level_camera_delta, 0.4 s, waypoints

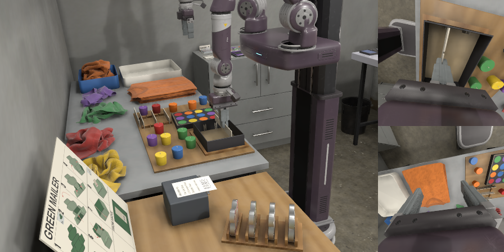R -30 315 1861, 0 100 0, 26 0 -97, 94. L 88 556 1258, 0 100 1, -96 0 -26, 1. Base. Camera 634, -3 40 91, 100 8 0

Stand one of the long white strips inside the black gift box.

R500500500500500500500 L500521501500500500499 B500500500
